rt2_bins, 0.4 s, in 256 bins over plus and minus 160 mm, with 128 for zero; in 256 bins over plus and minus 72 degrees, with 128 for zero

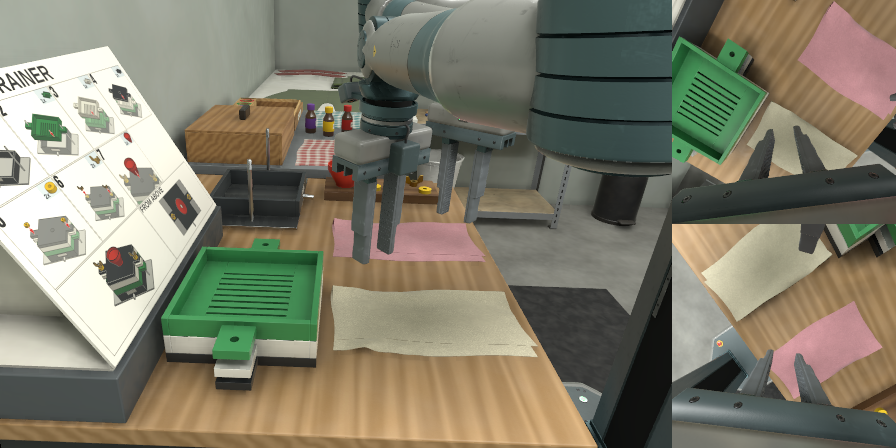R 382 45 94, 1 2 -100, 74 -67 0, 39. L 527 190 94, 2 -3 -100, -75 -66 0, 36. Base. Camera 583 792 406, 0 -91 -42, -100 -1 3

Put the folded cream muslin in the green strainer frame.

0 149 159 122 129 128 154 177 108 157 122 128 128 101 184 128 128 128
